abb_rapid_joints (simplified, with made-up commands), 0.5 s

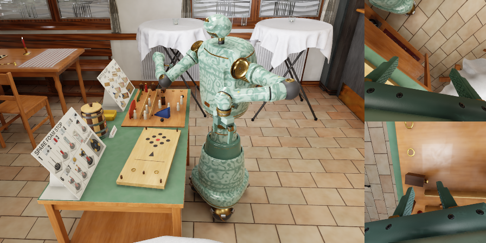R joints 61 1 86 117 -17 -132 -46, 215 -550 110, -12 -4 -99, 32 95 -8, 48. L joints 36 94 -34 125 122 -101 65, 337 422 199, 0 0 -100, 0 100 0, 110. Torso joints 339. Base. Camera 1032 1328 942, -40 -76 -51, -88 47 -2
T_ROB_R: MoveAbsJ [60.9,0.6,85.9,117.1,-16.5,-131.5,-45.9], v10, fine, tool0;
T_ROB_R: g_MoveTo 47.7;
T_ROB_L: MoveAbsJ [35.8,94.2,-33.6,125.4,121.9,-101.5,64.6], v10, fine, tool0;
T_ROB_L: g_MoveTo 110.0;
Set_torso [339.1];
Set_base [0.0,0.0,0.0];

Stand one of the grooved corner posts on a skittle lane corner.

T_ROB_R: MoveAbsJ [53.4,0.1,78.0,116.0,-16.1,-133.6,-57.5], v80, fine, tool0;
Set_base [0.1,-0.2,0.0];
